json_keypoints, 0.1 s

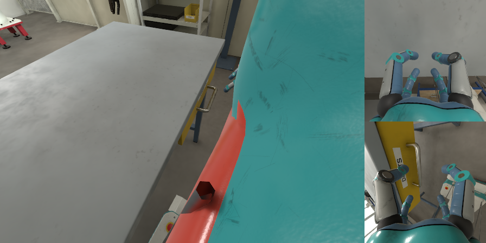R 145 -486 844, 58 5 -81, -65 63 -42, 85, tips 0 -49 123, 49 0 124, 0 49 123, -49 0 123. L 277 273 969, -1 0 -100, 78 -62 -1, 40, tips 0 27 123, 27 0 123, 0 -27 123, -26 0 123. Base. Head -60 52. Camera 113 -65 1158, 31 -53 -79, -86 -50 0
{"right": {"points": [75.1, -492.8, 941.3, 178.7, -519.7, 865.7, 110.4, -453.0, 821.5], "thumb": [0.0, -49.4, 123.3], "index": [49.1, 0.0, 123.6], "middle": [0.0, 49.3, 123.3], "ring": [-49.4, 0.0, 123.0]}, "left": {"points": [278.0, 272.8, 1089.4, 300.7, 254.4, 969.2, 253.9, 291.5, 969.6], "thumb": [0.0, 26.5, 122.8], "index": [27.1, 0.0, 122.8], "middle": [0.0, -26.7, 122.9], "ring": [-26.3, 0.0, 122.6]}, "base": [0.0, 0.0, 0.000], "head": [-1.045, 0.909]}

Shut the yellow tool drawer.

{"done": true}
